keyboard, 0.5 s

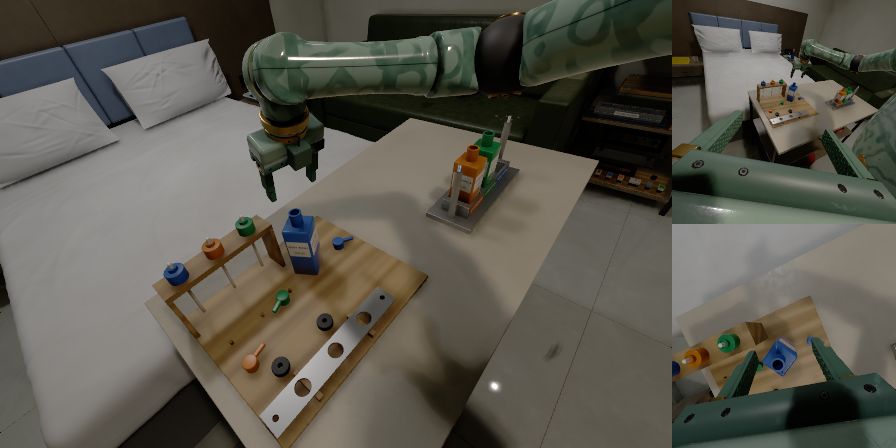R -118 307 457, -17 96 23, 80 0 59, 74. L -18 84 -228, -25 35 90, 97 6 25, 110. Base. Camera 509, -8 67 74, 99 12 0

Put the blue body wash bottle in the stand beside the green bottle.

R> d9 f4 s10 q20
